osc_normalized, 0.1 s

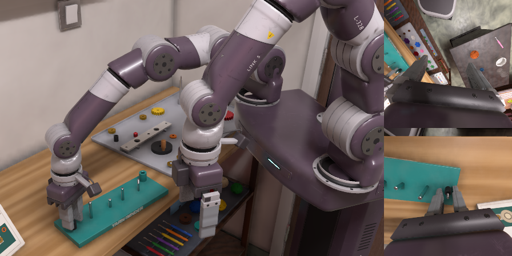R 589 -97 46, 0 0 -100, 70 71 0, 25. L 379 169 232, 0 0 -100, 0 100 0, 94. Base. Camera 623 717 743, -33 -81 -48, -93 36 5

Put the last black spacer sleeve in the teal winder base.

[-0.023, -0.046, 0.111, 0.000, 0.000, 0.000, 0.37, 0.000, 0.000, 0.000, 0.000, 0.000, 0.000, -1.00, 0.000, 0.000, 0.000]
